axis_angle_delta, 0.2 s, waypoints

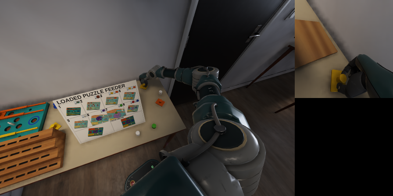R 632 -364 28, 1 0 -100, 98 17 1, 12, tips 15 27 124, 15 65 126, 6 43 74, -10 40 66, -21 39 59. Base. Head -34 54. Camera 114 -46 690, 48 -33 -82, -57 -82 0

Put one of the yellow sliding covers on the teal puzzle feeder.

position: 0.0 0.0 0.0; gripper: 0.7; thumb: -0.1 0.4 0.0; index: 0.0 -0.6 0.0; middle: 0.0 0.0 0.0; ring: 0.0 0.0 -0.1; little: -0.1 0.0 0.0
base: 0.0 0.0 0.0
head: 0.1 0.0
